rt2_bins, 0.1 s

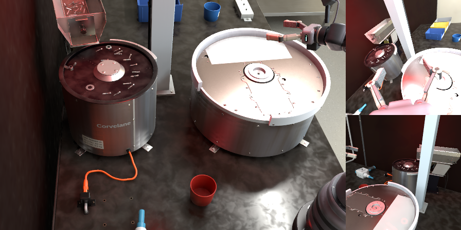R 363 -151 450, 95 -3 -32, -5 -100 -5, 79. Camera 80 708 1017, 39 -57 -73, -79 -61 6

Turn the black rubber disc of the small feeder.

0 143 135 123 126 138 135 148
